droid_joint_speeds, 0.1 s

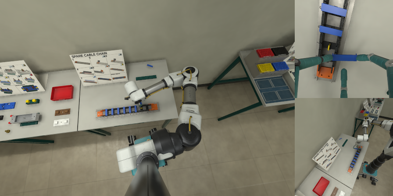R joints 77 33 -98 131 72 -97 126, 399 -82 81, 2 -20 -98, 89 -44 10, 47, tips 0 -36 199, 32 22 199, -13 8 195. Torso joints 445. Base. Camera 34 -22 1094, 34 -10 -93, -28 -96 0

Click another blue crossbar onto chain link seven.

[-0.19, 0.06, -0.10, 0.03, -0.25, 0.10, 0.20, 0.82, 0.000, 0.000, 0.000, 0.000, 0.000, 0.000, 0.000, 0.000, 0.000, 0.000, 0.000, 0.000, 0.00]
